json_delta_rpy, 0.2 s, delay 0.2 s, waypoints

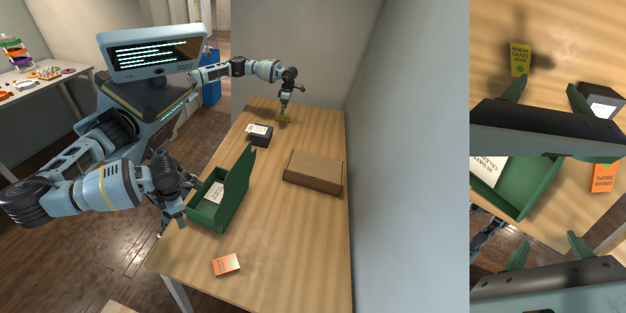R 412 -371 142, 0 1 -100, 76 -65 -1, 74. L 586 493 124, 0 -1 -100, 2 -100 1, 78. Base. Camera 739 -681 780, -27 69 -67, 93 37 1

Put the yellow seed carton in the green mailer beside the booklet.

{"right": {"position": {"x": 0.3, "y": 0.0, "z": 0.0}, "rotation": {"roll": 0.1, "pitch": -0.3, "yaw": 0.4}}, "left": {"position": {"x": 19.6, "y": 81.6, "z": -60.4}, "rotation": {"roll": 0.6, "pitch": -0.4, "yaw": 3.0}}, "base": {"forward": 0.0, "left": -0.3, "turn_left": 0.0}}
